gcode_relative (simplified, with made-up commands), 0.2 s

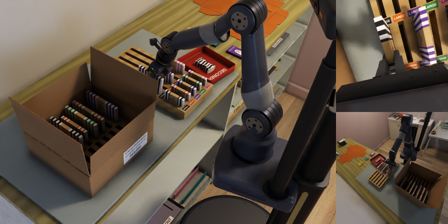R 519 -119 116, 34 -8 -94, -24 -97 0, 14. Base. Camera 66 1012 1121, 23 -68 -70, -93 -37 6

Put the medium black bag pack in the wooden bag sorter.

G91 G1 X2.9 Y-1.4 Z-8.5 A0.6 B3.2 C0.0 S10.2
